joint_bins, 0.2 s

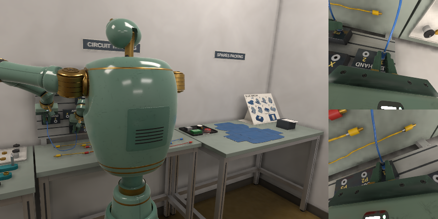R joints 87 -17 -116 57 -136 61 -101, 547 152 85, 52 16 -84, -1 98 18, 12. L joints 110 54 -126 106 -134 56 -130, 552 307 161, 50 1 -87, 1 100 1, 12. Torso joints 353. Base. Camera -887 381 523, 84 -51 -20, -51 -86 5

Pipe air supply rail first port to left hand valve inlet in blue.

132 131 125 145 119 133 144 0 131 134 127 140 120 133 133 0 128 129 128 128
